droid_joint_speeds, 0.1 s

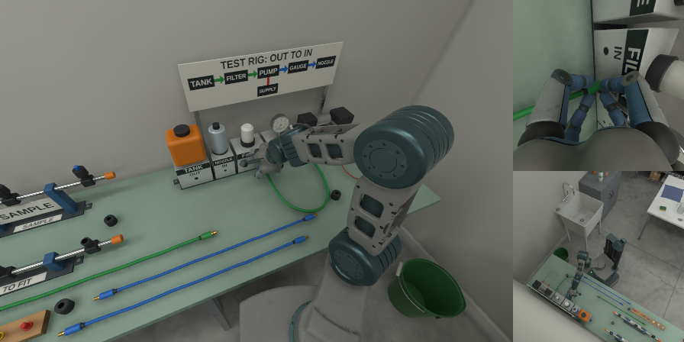R joints 33 -67 3 130 11 11 57, 594 96 59, 59 16 -79, 73 -53 43, 21, tips 0 -24 156, 16 0 154, 0 16 154, -23 0 156. Torso joints 503. Base. Head -4 47. Camera 19 158 635, 68 -5 -73, -7 -100 0

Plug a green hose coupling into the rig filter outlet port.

[0.05, -0.13, -0.06, 0.28, 0.08, -0.49, 0.12, 1.00, 0.000, 0.056, -0.030, -0.082, 0.000, -0.051, 0.000, -0.082, -0.051, 0.081, 0.000, -0.050, 0.000, 0.000, 0.000, 0.00, 0.00, 0.00]
